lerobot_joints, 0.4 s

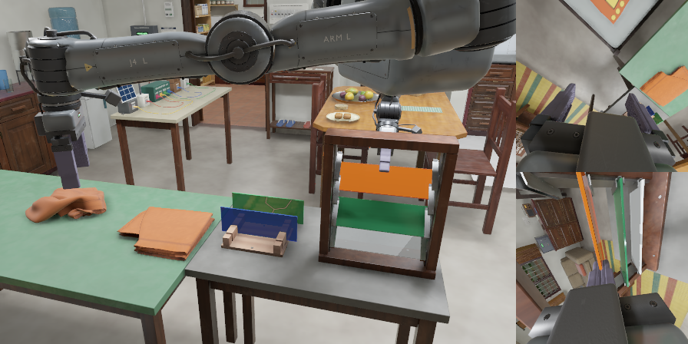R joints -24 70 -116 112 60 20 91, -127 -225 1046, 37 67 -64, -31 -56 -77, 4. L joints 76 -14 -1 15 -56 -93 70, 667 16 1233, 0 0 -100, 0 -100 0, 94. Torso joints 667. Base. Camera 476 779 1527, -19 -90 -40, -98 22 -2
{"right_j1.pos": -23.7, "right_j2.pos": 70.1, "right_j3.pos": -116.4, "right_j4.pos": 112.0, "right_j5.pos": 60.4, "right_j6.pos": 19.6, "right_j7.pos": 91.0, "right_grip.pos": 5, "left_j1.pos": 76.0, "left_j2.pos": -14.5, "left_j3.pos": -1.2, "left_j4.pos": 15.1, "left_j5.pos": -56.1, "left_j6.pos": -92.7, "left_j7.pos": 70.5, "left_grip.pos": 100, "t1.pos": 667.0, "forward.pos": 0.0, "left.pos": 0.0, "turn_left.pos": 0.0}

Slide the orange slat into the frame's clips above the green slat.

{"right_j1.pos": -21.8, "right_j2.pos": 66.5, "right_j3.pos": -114.2, "right_j4.pos": 111.0, "right_j5.pos": 57.5, "right_j6.pos": 15.7, "right_j7.pos": 91.0, "right_grip.pos": 0, "left_j1.pos": 76.0, "left_j2.pos": -14.5, "left_j3.pos": -1.2, "left_j4.pos": 15.1, "left_j5.pos": -56.1, "left_j6.pos": -92.7, "left_j7.pos": 70.4, "left_grip.pos": 100, "t1.pos": 667.3, "forward.pos": 0.0, "left.pos": 0.2, "turn_left.pos": 0.0}
